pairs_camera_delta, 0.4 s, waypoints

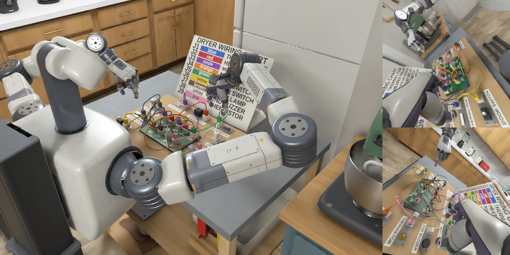R 89 -69 1156, 2 82 58, -57 -47 68, 34, tips 15 13 125, 15 81 125, 6 44 74, -10 40 66, -22 40 59. L -243 -133 1317, 13 74 66, -85 -26 46, 34, tips 15 -13 124, 15 -80 126, 6 -44 75, -10 -40 66, -21 -39 60. Base. Camera 789, -2 -82 -57

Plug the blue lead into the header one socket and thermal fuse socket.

R: position x=+24 y=+29 z=-94 rotation rx=-0.6 ry=+4.1 rz=+2.9 grip=+1 thumb thumb_x=+0 thumb_y=+0 thumb_z=+0 index index_x=+0 index_y=+0 index_z=+0 middle middle_x=+0 middle_y=+0 middle_z=+0 ring ring_x=+0 ring_y=+0 ring_z=+0 little little_x=+0 little_y=+0 little_z=-1 | L: position x=-34 y=-28 z=-45 rotation rx=-4.7 ry=-13.1 rz=-5.4 thumb thumb_x=+0 thumb_y=+0 thumb_z=+0 index index_x=+0 index_y=+0 index_z=+0 middle middle_x=+0 middle_y=+0 middle_z=+1 ring ring_x=+0 ring_y=+0 ring_z=+1 little little_x=+0 little_y=+0 little_z=+0 | base forward=+0 left=-1 turn_left=+0.0
